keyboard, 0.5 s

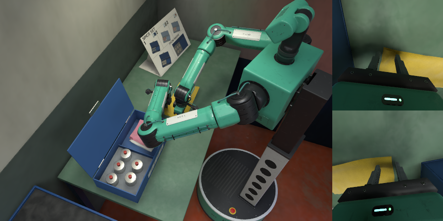R 78 1253 955, -1 100 5, -42 4 -91, 42. L -18 1253 1003, 3 100 2, 41 -3 91, 42. Base. Camera 2135, -1 78 62, 100 1 0

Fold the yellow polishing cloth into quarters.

R> d1 f17 w1 L> f16 s1
